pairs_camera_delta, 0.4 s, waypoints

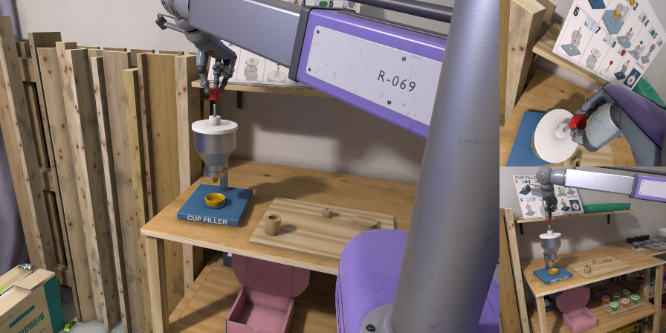R -88 -198 937, -3 93 36, 64 -26 72, 23, tips 16 26 122, 24 63 123, 6 64 123, -8 29 64, -17 31 56. Camera 1300, 3 -93 -36

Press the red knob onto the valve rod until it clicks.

position x=+1 y=+11 z=+5 rotation rx=+0.4 ry=+0.0 rz=+0.1 grip=-14 thumb thumb_x=+1 thumb_y=+14 thumb_z=-4 index index_x=-1 index_y=-6 index_z=-1 middle middle_x=+0 middle_y=-5 middle_z=-2 ring ring_x=+0 ring_y=+0 ring_z=-1 little little_x=+1 little_y=+0 little_z=+2
